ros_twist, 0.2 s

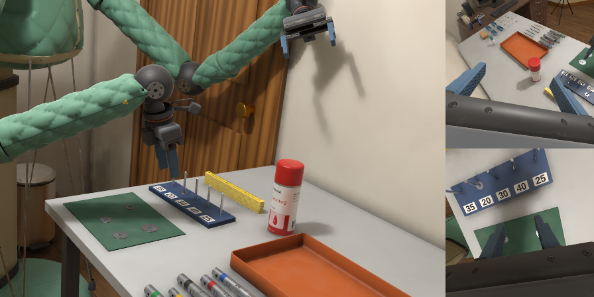R 629 -387 126, 19 19 -96, 70 -71 0, 49. L 899 -125 420, 23 -83 -51, -92 -1 -39, 110. Camera 962 -1549 570, -17 94 -30, 97 21 11

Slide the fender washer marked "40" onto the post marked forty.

right_twist: {linear: {x: -0.016, y: -0.195, z: -0.085}, angular: {x: 0.02, y: -0.01, z: -0.04}}
right_gripper: {position: 0.049}
left_twist: {linear: {x: 0.000, y: -0.001, z: 0.000}, angular: {x: 0.00, y: 0.00, z: 0.00}}
left_gripper: {position: 0.110}
